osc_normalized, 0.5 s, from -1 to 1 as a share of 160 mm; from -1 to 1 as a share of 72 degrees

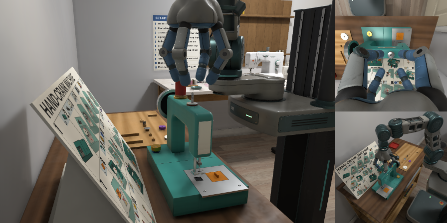R 461 308 259, 1 0 -100, 71 71 0, 56, tips 0 -37 158, 38 0 157, 0 37 158, -37 0 157. Base. Camera 657 812 324, -26 -93 -26, -96 27 0

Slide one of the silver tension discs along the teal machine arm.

[-0.005, 0.003, -0.060, 0.000, 0.000, 0.000, 0.31, 0.000, 0.000, 0.000, 0.000, 0.000, 0.000, 0.000, 0.000, 0.000, 0.000, 0.000, 0.000, 0.000, 0.000, 0.000]
